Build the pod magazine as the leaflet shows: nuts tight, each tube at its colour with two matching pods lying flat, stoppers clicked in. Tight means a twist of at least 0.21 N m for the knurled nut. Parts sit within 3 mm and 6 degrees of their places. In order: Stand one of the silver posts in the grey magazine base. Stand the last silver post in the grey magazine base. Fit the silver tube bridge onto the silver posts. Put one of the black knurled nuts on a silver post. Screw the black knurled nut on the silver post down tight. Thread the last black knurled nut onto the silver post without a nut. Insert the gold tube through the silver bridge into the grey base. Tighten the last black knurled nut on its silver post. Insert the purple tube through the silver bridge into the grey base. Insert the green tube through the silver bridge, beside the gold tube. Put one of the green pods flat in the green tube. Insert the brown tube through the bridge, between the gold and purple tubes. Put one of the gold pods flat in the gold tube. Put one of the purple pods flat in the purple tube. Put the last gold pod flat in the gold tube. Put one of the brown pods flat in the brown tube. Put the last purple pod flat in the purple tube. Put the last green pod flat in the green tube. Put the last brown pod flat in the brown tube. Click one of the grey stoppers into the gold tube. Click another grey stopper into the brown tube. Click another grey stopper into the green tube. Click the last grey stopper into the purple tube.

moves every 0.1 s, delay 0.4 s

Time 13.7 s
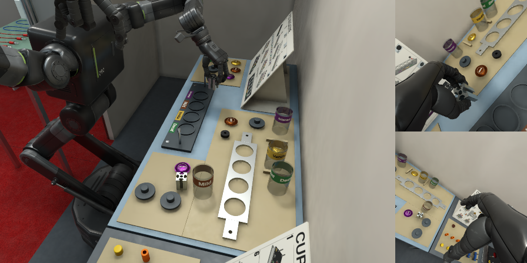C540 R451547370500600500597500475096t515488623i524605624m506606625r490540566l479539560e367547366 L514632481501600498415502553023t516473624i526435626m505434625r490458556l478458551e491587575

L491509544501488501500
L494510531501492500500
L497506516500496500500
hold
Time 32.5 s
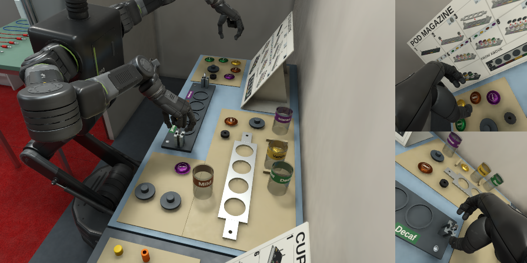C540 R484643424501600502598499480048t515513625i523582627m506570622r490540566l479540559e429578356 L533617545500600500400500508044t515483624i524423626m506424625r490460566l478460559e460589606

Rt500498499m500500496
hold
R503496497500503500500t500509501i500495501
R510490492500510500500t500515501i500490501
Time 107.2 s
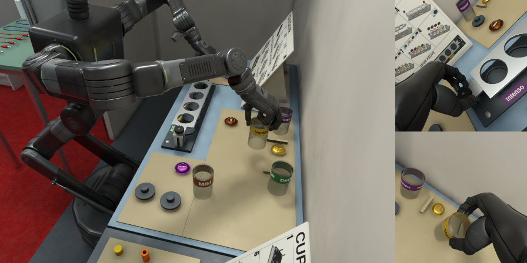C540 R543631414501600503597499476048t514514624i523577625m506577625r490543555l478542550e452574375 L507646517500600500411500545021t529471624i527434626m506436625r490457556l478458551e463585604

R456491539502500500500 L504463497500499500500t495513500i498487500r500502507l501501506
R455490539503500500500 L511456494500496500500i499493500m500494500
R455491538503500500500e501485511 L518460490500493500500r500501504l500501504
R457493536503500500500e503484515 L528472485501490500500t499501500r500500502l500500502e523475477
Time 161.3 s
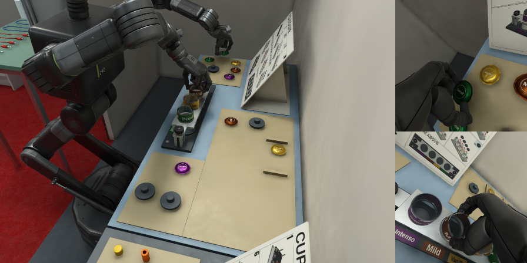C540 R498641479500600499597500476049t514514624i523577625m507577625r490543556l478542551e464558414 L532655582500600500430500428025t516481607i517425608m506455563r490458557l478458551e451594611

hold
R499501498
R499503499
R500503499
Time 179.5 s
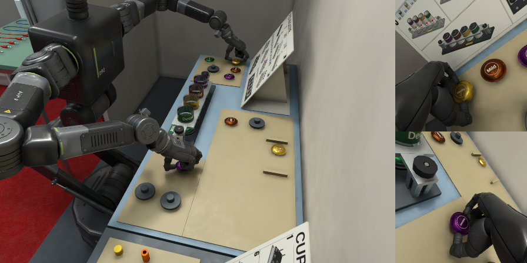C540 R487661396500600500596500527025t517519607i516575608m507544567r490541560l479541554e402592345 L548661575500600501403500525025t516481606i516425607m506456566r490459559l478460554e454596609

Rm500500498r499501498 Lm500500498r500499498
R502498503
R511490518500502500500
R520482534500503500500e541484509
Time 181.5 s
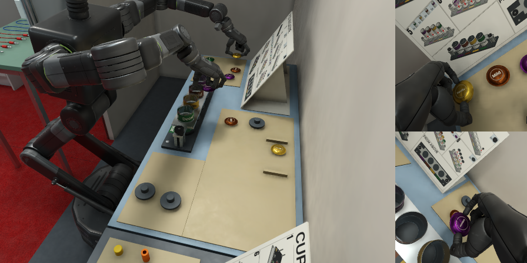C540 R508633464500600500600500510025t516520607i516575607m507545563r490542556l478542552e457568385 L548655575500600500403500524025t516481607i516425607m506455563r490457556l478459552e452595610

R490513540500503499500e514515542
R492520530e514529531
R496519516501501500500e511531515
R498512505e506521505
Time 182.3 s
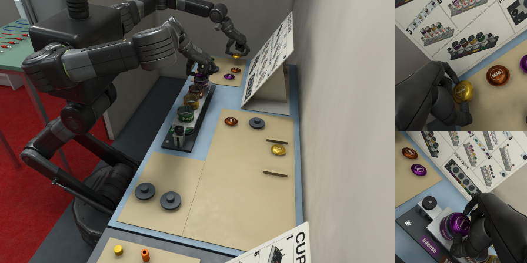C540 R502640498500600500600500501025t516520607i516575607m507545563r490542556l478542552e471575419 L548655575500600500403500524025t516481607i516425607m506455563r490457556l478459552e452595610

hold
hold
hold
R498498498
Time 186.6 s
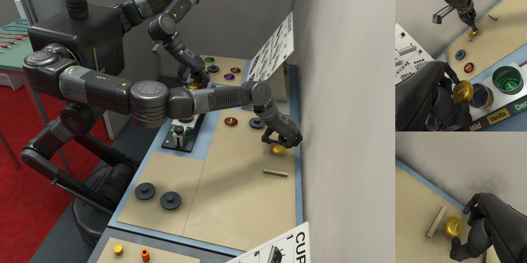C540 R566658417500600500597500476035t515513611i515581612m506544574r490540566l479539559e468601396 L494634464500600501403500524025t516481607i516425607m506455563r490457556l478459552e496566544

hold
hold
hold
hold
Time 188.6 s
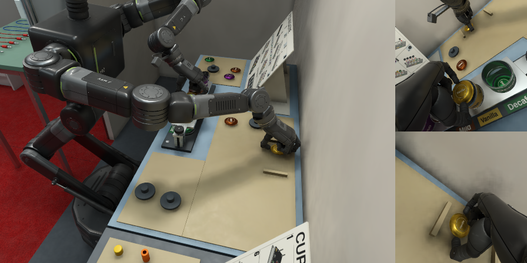C540 R566665417500600500597500476035t515513611i515581612m506544574r490540566l479539559e468604397 L493641463500600500403500524027t515482607i516424607m506455563r490457556l478459552e498572539

R498501500 L507462514500498499500t500501501m500501505r500500503l500500502
L515464528500495499500m500501504r500500502l500500502e489484537
Ri500501501 L521479541500493500500m500500503r500500502e488494548
L526496549500492501500r500500502l500500502e487504553
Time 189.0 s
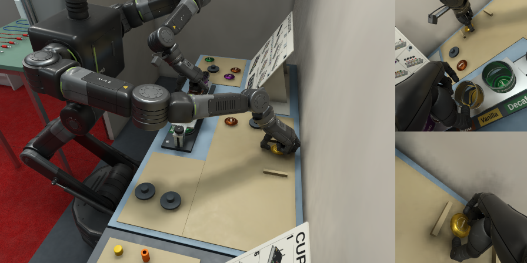C540 R566665417500600499597500476034t515513611i515581612m506544574r490540566l479539559e468605397 L493640463500600500403500524034t515487610i515419611m506456568r490460560l479460554e498571540

L527505551500492500500r500500502
Rt501499501 L527510551501492500500r500500502l500500502
L527512551501492500500
L527512550501492500500
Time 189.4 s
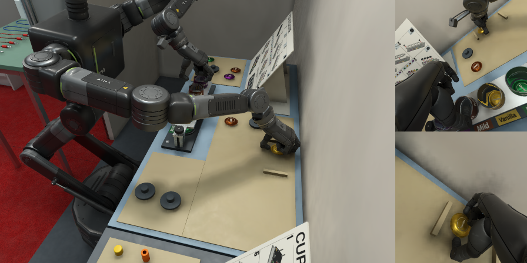C540 R566665417500600500597499476035t515513610i515581612m506544574r490540566l479539559e468605397 L499629473500600500402500518035t515488611i515419611m506457573r490460563l478461557e494566553

L527511550500492499500e477517542
L527511550500492499500e475514538
L527511550500492500500
L527511549501492500500
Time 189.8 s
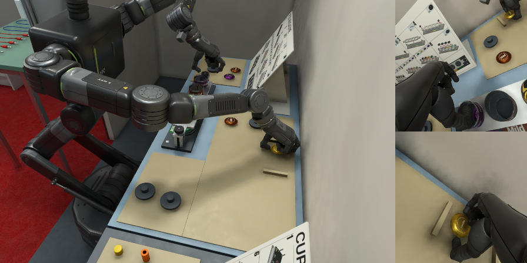C540 R566665417501600499597499476035t515513611i515581612m506544574r490540566l479539559e468605396 L510632493500600500400500508035t515488611i515419611m506456574r490460565l478461559e488572574

L528511550501491499500
L527511549500491499500
Ri499501500 L526511549500491500500
L526512549500492500500e483510515
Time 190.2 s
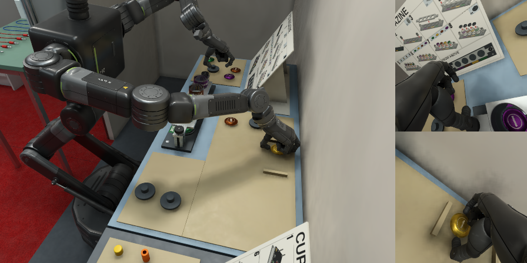C540 R566665417500600499597499476035t515513611i515581612m506544574r490540566l479539559e468605396 L522637513500600499400500497035t515488611i515419611m506456574r490460566l478461559e479579590

L525512547501493499500e486507511
L523516543501493499500e489507508
L520522537500494499500e494507505
L514529525500495499500e499507501
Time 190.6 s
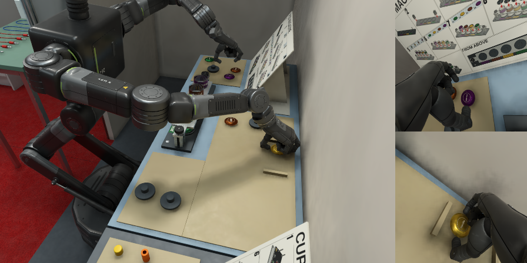C540 R566665417500600499597499476035t515513611i515581612m506544574r490540566l479539559e468605396 L533642534499600500401499484035t515488611i515419611m506456574r490460566l478461559e470586599

L508531515
Rt501498501 L502521505
hold
Ri500500501
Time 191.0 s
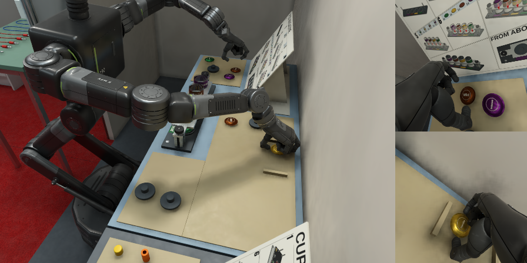C540 R566665417500600499597500476035t515513611i515581612m506544574r490540566l479539559e468605396 L543649551500600500403500475035t515488611i515419611m506456574r490460566l478461559e465589603

L499498499
hold
hold
Rt500499500
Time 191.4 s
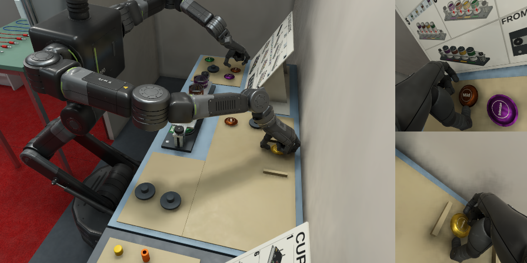C540 R566665417500600499597500476035t515512611i515582612m506544574r490540566l479539559e468605396 L545658555500600500404500473035t515488611i515419611m506456574r490460566l478461559e466591603

Ri501500500 L499499498
hold
L499498498
hold
Ri500500499
hold
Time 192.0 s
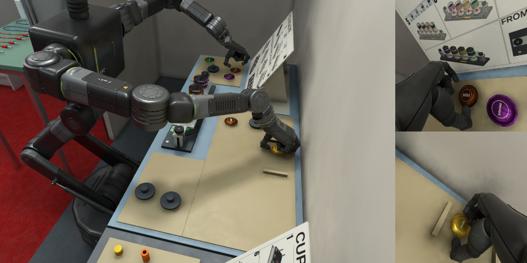C540 R566664417500600499597499476036t515512611i515581612m506544574r490540566l479539559e468605396 L545658555500600500404500473035t515488611i515419611m506456574r490460566l478461559e466591603

Rt501505496i501495496 L499504500
L498513501
R499501500t501505496i500495497 L498518501
Rt501504498i500497499 L498515500
Rt500501500i500499500 L499509500
Rt499503500i500497499m500500498r500500498l500501498
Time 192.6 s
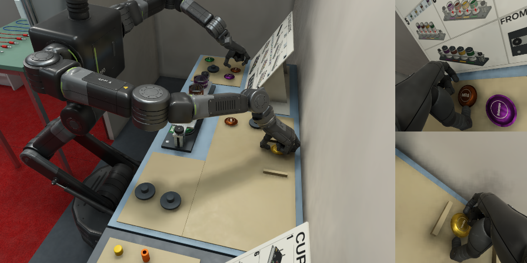C540 R566665417500600499597500476032t516514609i516579609m506544574r490540566l479539559e468605396 L545659555500600500404500473035t515488611i515419611m506456574r490460566l478461559e466591603

Rt499502500m500500497r500500497l501500497
Rt500505499i501495498m500500497
Rm500500497r500500497l501500498
Rm500500497r500500497l500501498
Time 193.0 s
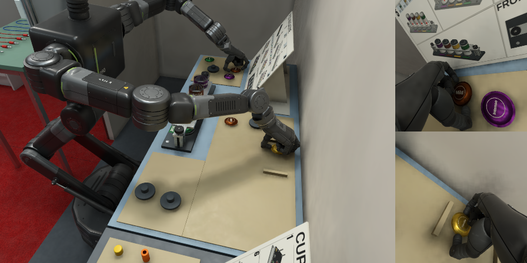C540 R566665417500600499597500476028t516517607i516577608m506544574r490540566l479539559e468605397 L545665555500600500404500473035t515488611i515419611m506456574r490460566l478461559e467593602

R499497499m500500497
R499493499i500496500m500500497r500501498l500501498
R499483499t500505499i500495499r500501498
R499470500t501505499m500501498r500501498l500501498 Li500500501
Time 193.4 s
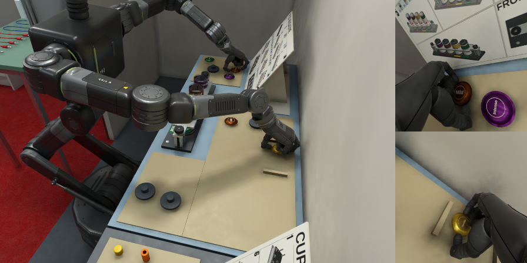C540 R566665417500600499597500476027t516518607i516575607m506544570r490540562l479539556e468605397 L545665555500600500404500473035t515488611i515419611m506456574r490460566l478461559e467593602

R499468500t501506498i501494498m500501498r500501498
R499481499
R499495499m500500497r500501498l500501498
hold
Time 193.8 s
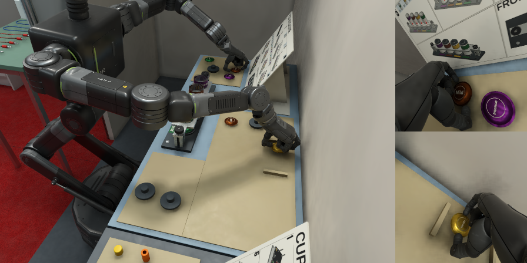C540 R566661417500600499597500476026t516519607i516575607m506544567r490541560l479540554e468604396 L545665555500600500404500473035t515488611i515419611m506456574r490460566l478461559e467593602

hold
Rt499506499r499501498
hold
R499499499 Li499500500
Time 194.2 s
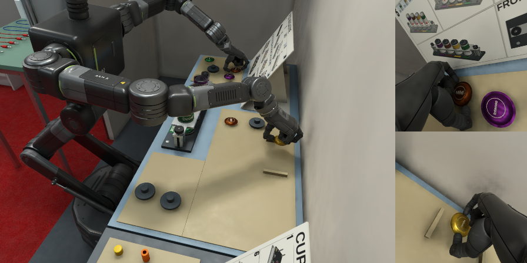C540 R566655417500600499597500476026t517519607i516575607m506545564r490542558l478541552e468600395 L545665555500600500404500473035t515488611i515419612m506456574r490460566l478461559e467593602

hold
hold
Lt501495496i501504496
R499499499
Li501504496
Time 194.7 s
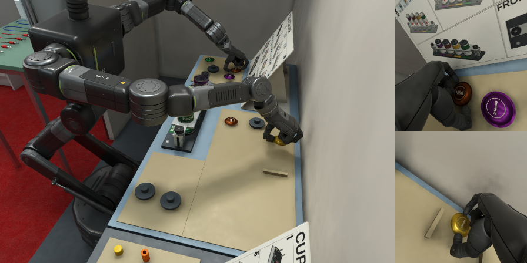C540 R566655417500600499597500476026t516519607i516575607m506544563r490543556l478542551e468600395 L545665555501600500404500473035t515488611i515419612m506456574r490460566l478461559e467593602

Lt500497499i500500499
Lt500499500i500501500
R498499499 Lt500497500i500504500m500500497r500499498l501500498
Lt501495499i501506499r500500497
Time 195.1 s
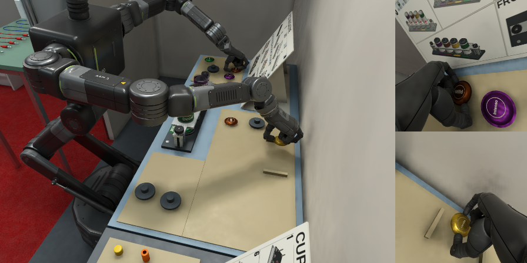C540 R566655417500600499597500476026t516519607i516575607m506544563r490543556l478542551e468600395 L545665556500600500404500473029t516484608i516422608m506456574r490460566l478461559e467593602

Lm500500497l501499497
Lt501492498i501507498m500500497r500500497
L499498499t501494498i501505498m500500497r500500497l501500498
L499494499t500496499m500500497l500500498
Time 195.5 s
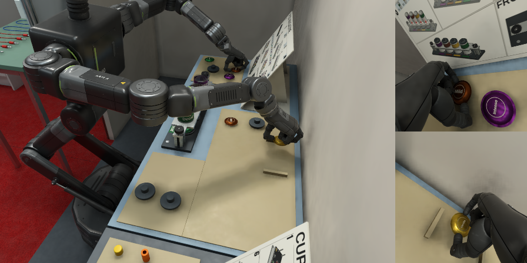C540 R566655417500600499597500476026t516519607i516575607m506544563r490543556l478542551e468600395 L545665555500600500404500473028t516483607i516423608m506456573r490459565l479461558e467593602

L498489499m500500497r499499498l500500498
L499476499t500496499m500500497r499499498
L499467499
L499474499t500494499i500506499m500499498r500499498l500499498
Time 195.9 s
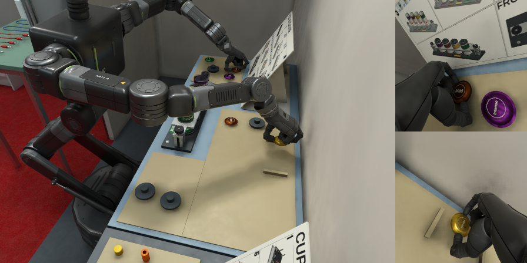C540 R566655417500600499597500476026t516519607i516575607m506544563r490543556l478542551e467600395 L545665555500600500404500473025t517481606i516425607m507456569r491460561l479460556e467593602

L498489499500500501500
Lm500499498r500499498l500499498
hold
Lt501494499i501506498m500500498r500499498l500499499
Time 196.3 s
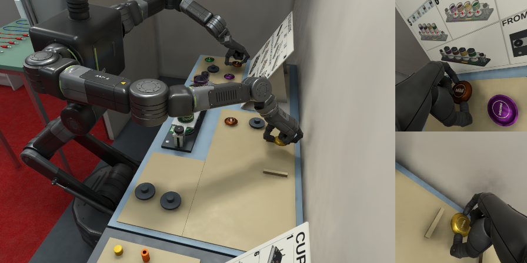C540 R566655417500600499597500476026t516519607i516575607m506544563r490543556l478542551e467600395 L545656555501600500404501473025t516481606i517425607m507456566r490459559l479460554e465591603

L494492492
L485480478
L478473464e509490493
L473475456e514486490
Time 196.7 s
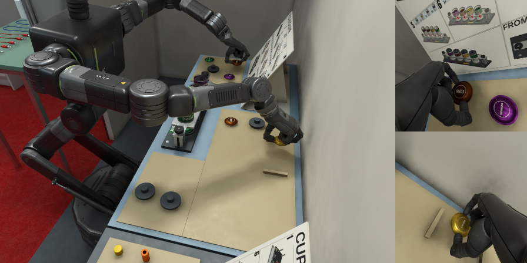C540 R566655417500600499597500476026t516519607i516575607m506544563r490543556l478542551e468600395 L545655555500600500404500473025t516480607i516426608m507455564r490458557l478459552e465591603

L471480454e518486486
L470484454e520487482
L471483454
L470483454
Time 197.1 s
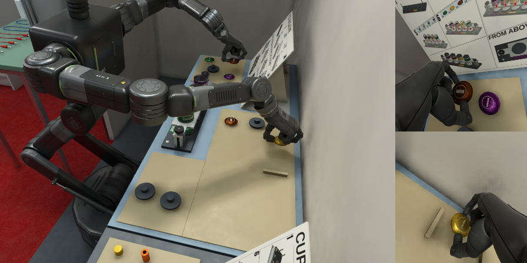C540 R566655417500600499597500476026t516519607i516575607m506544563r490543556l478542551e467600395 L539648546500600500404500473025t517480607i516425608m507455563r490457556l478458551e466589602

L470483454
L470483453e527481464
L470483452e527479459
L471483453500500500500e525479456
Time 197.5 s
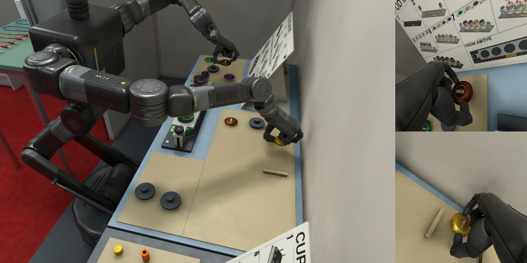C540 R566655417500600499597500476026t516519607i516575607m506544563r490543556l478542551e468600395 L527641528500600500404500473025t517480607i516425608m507455563r490457556l478458551e474584596

L470483453e523480453
L470483454e519479450
L470487454
L470492453
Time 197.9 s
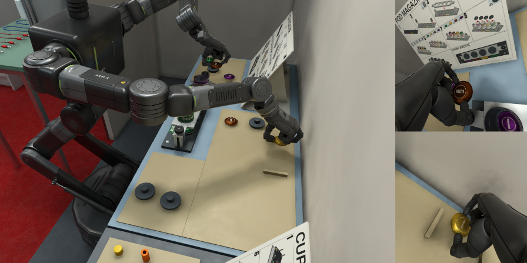C540 R566655417500600499597500476026t516519607i516575607m506544563r490543556l478542551e467599395 L516635509500600500404500473025t517480607i516425608m507455563r490457556l478458551e484576582

L474507459
L480528470
L488535483
L495524494e506512487
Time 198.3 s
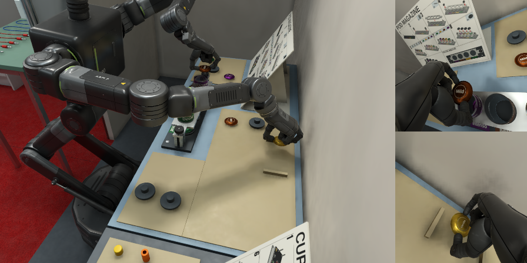C540 R566655417500600499597500476026t516519607i516575607m506544563r490543556l478542551e468600395 L504629490500600500404501473025t517480607i516425608m507455563r490457556l478458551e492568563

L499510499e501503495
L499502501
hold
hold
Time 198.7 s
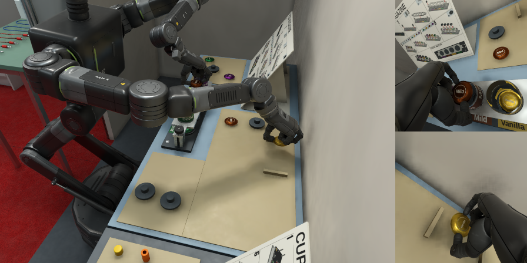C540 R566655416500600500597500476026t516519607i516575607m506544563r490543556l478542551e468600395 L497639479500600501404500473025t517480607i516425608m507455563r490457556l478458551e498571545

hold
hold
hold
L499499501
hold
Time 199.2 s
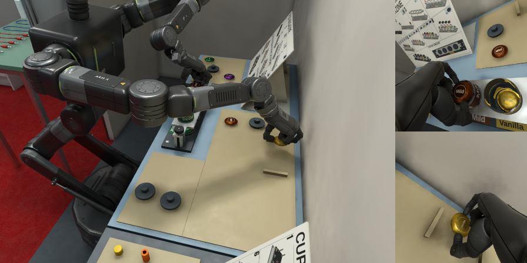C540 R566655416500600499597500476026t516519607i516575607m506544563r490543556l478542551e468600395 L497641479500600500404500473025t517480607i516425608m507455563r490457556l478458551e498572544

L499500501
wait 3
Lt500497499i501503499
Lt499500500i500501500
Lt499501500i500499500
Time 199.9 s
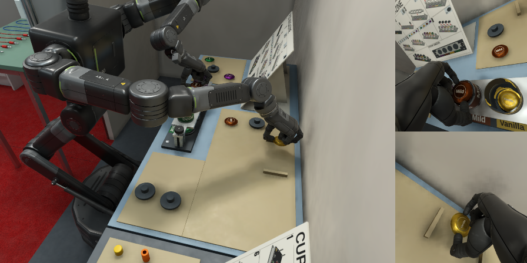C540 R566655416500600500597500476026t516519607i516575607m506544563r490543556l478542551e468600395 L497641480500600500404500473025t517480607i516425608m507455563r490457556l478458551e498572544

Lt498502501i499498500
Lt499502501i500497500
Lt500505503i499495502m500501502r500501501l500501501
Lt500505503i499495504m500501506r500503503l500500503
L500496502m500502507r500502506l500501504
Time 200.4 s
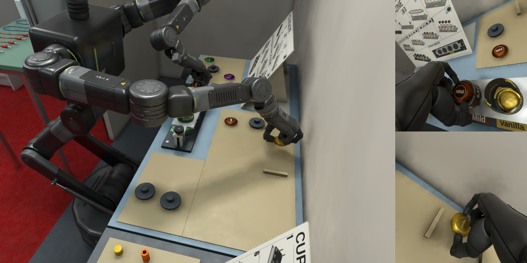C540 R566655416500600500597500476026t516519607i516575607m506544563r490543556l478542551e468600395 L497641480500600500404500473025t516481607i516425608m507455563r490457556l478458551e498572544

L508485510t500503502m500501507r500501504l501503504
R496497502 L517473520m500500506r500500503l501502504
R482488509 L527475531r500500502l501501504
R466479516 L532485539r500500502
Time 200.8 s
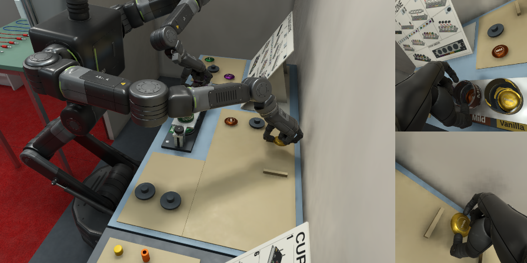C540 R566655416500600500597500476026t516519607i516575607m506544563r490543556l478542551e468600395 L497641480500600500404500473031t515485609i516420610m507456565r490459557l478459552e498572544

R457473520 L535495542r500500502e484509551
R455473521 L535500542r500500502l500500501e482509546
R456474522 L534504542m500500501r500500502
R455476523501500501500 L532509544r500500502
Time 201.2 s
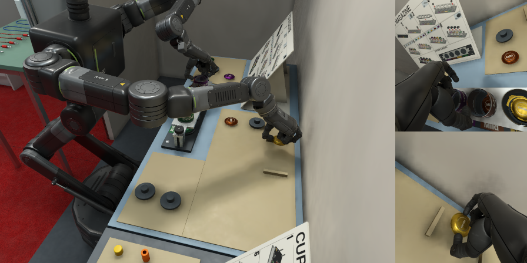C540 R564654418500600500597500476026t516519607i516575607m506544563r490543556l478542551e467599392 L503633486500600500404500473035t515488611i515418612m507457573r490460562l479461557e495569555

R456478523 L528513543
R455479524 L526518544
R454482526 L521524543e478519530
R453484527 L518528542e479517527
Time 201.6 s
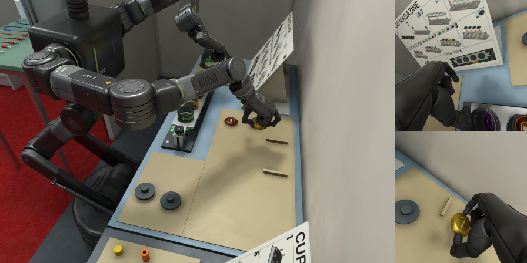C540 R546644426501600499597499476026t516519607i516575607m506544563r490543556l478542551e460591382 L518633504500600500404500473035t515488612i515418612m507457574r490460565l479461559e488573575

R454488528 L514529539e481516522
R454490530500500501500 L513530537
R454495531 L509532531
R456498531 L507529524
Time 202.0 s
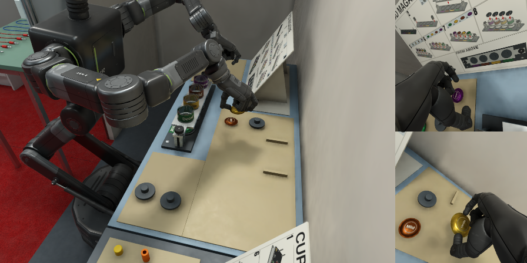C540 R529636436501600500597499476026t516519607i516575607m506544563r490543556l478542551e457586378 L529640521499600500404499473035t515488612i515418612m507457575r490460566l479461559e480581589

R458502530 L504518514
R460505528
R468513522
R476520515
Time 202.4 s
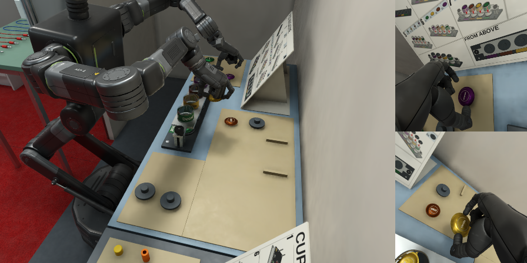C540 R511632448501600500597499475026t516519607i516575607m506544563r490543556l478542551e458582380 L535653536499600500404499473035t515488611i515418612m507457575r490460566l479461559e472588597

R487519508
R494512503 L499499499
R499505500
R499501499
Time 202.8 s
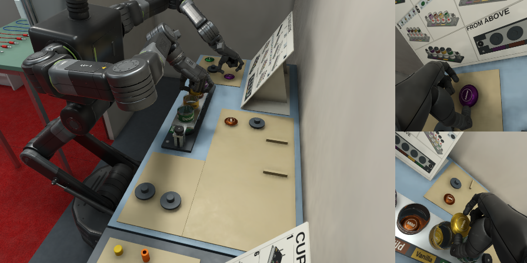C540 R496635459501600500597499476026t516519607i516575607m506544563r490543556l478542551e462582386 L536658540500600500404500473035t515488611i515418612m507457575r490460566l479461559e471590599

hold
hold
hold
hold
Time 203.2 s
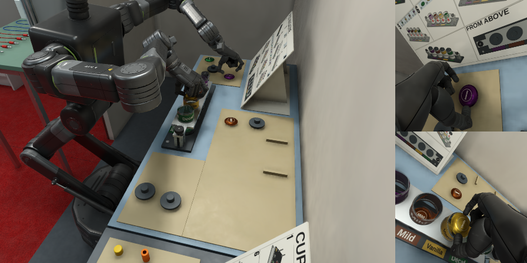C540 R493641462500600500597500475026t516519607i516575607m506544563r490543556l478542551e464585389 L536658540500600500404500473035t515488612i515418612m507457575r490460566l479461559e471590599

L499498498
hold
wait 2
Rt499504499i501495498 L498508500
Rt500501500i500498500 L498517501
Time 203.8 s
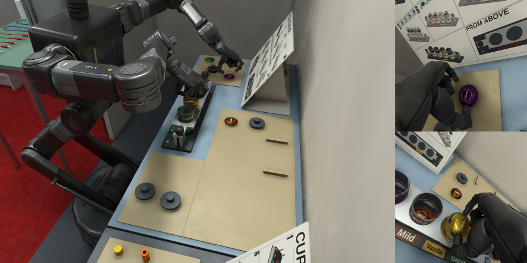C540 R493641462500600500597500476026t516519607i516575607m506544563r490543556l478542551e464585388 L536658540500600500404500473035t515488611i515418612m507457575r490460566l479461559e471590599

Rt500499500i500501500 L498519501
Rt500499500i500502500 L499512500
Rt500498500i500503500 L499505499
Rt499496502i499504502m500500502r500499501l500499501
Rt500495504i499504504m500499506r500499502l500500503
